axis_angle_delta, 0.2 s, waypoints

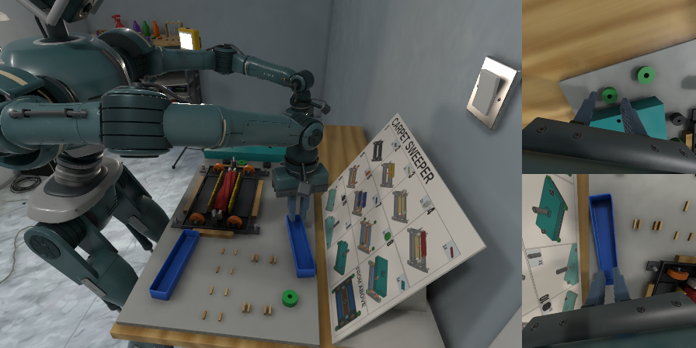R 569 -125 79, 1 1 -100, -95 -31 -1, 15. L 564 293 49, 0 0 -100, -50 -87 0, 42. Base. Camera 553 -662 543, -10 83 -55, 99 12 0

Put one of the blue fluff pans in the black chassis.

right position: 2.0 -1.9 -0.6; rotation: -0.04 -0.02 -1.00 5.7
left position: 0.0 0.0 0.1
base: -0.1 0.0 0.0
